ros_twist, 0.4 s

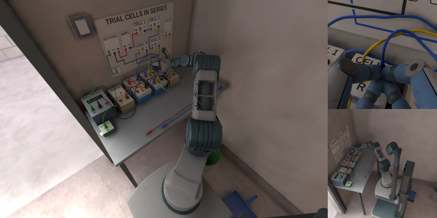R 741 -300 128, 80 37 -48, -1 -79 -61, 4, tips 0 -14 156, 12 0 156, 0 9 154, -7 0 153. Base. Head -34 50. Camera 4 120 695, 53 -36 -77, -56 -83 0

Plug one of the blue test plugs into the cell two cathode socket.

twist: {linear: {x: 0.006, y: 0.001, z: -0.014}, angular: {x: -0.07, y: -0.03, z: 0.00}}
gripper: {position: 0.000}
thumb: {thumb_x: 0.000, thumb_y: 0.000, thumb_z: 0.000}
index: {index_x: 0.000, index_y: 0.000, index_z: 0.000}
middle: {middle_x: 0.000, middle_y: 0.000, middle_z: 0.000}
ring: {ring_x: 0.000, ring_y: 0.000, ring_z: 0.000}
cmd_vel: {linear: {x: 0.000, y: 0.000}, angular: {z: 0.000}}
head: {pan: 0.00, tilt: 0.00}
